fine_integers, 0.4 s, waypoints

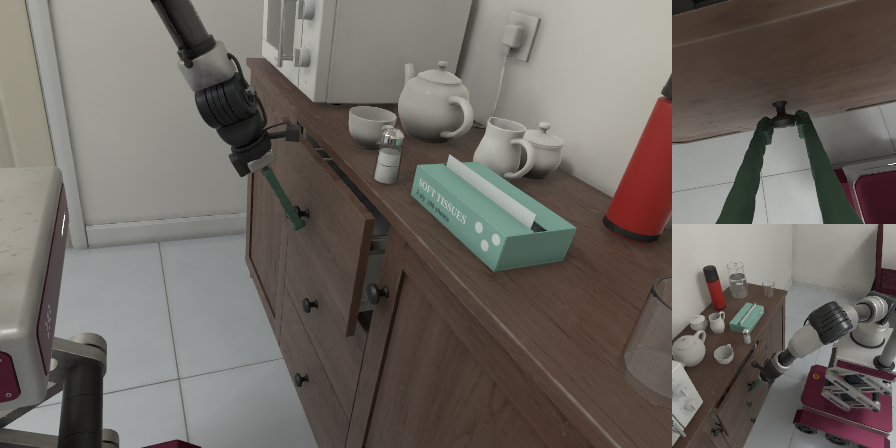R 518 350 657, 50 0 -87, 0 -100 0, 31. Camera 242 -421 1117, 37 78 -50, 92 -37 12
51757,34992,65744,-30304,73,-8140,3112

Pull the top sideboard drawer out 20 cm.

42223,35090,65807,-30394,51,-8088,44
